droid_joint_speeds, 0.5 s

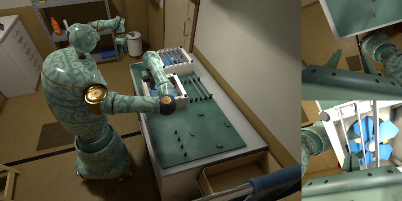R joints 103 41 -76 120 142 -128 52, 440 -155 945, 0 0 -100, 96 -29 0, 3. L joints 109 58 -73 122 155 -135 -106, 429 249 994, 0 0 -100, -69 -72 0, 60. Torso joints 212. Base. Camera 75 -841 1659, 31 61 -73, 87 -49 -4

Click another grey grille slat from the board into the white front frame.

[-0.02, 0.00, 0.00, 0.01, -0.03, 0.02, -0.01, 1.00, 0.00, 0.00, 0.00, 0.00, 0.00, 0.00, 0.00, 0.45, -0.001, 0.000, 0.000, 0.000]
